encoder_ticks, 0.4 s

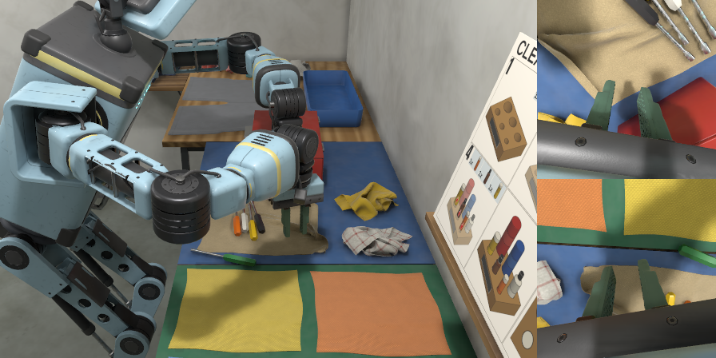R joints 111 44 -85 100 -96 92 -51, 528 -230 100, 1 -1 -100, -96 -29 -1, 28. L joints 123 9 -99 83 -85 82 -69, 514 -8 103, -1 0 -100, -62 79 0, 28. Torso joints 384. Base. Camera 473 -1208 769, 0 87 -48, 100 0 0
3315,2550,1086,3182,956,3090,1462,28,3443,2153,918,2997,1085,2978,1268,28,384,0,0,2048

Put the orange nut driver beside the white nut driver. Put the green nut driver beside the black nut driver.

3308,2594,1103,3237,962,3100,1671,28,3456,2162,921,3059,1090,2980,1432,28,384,0,0,2048
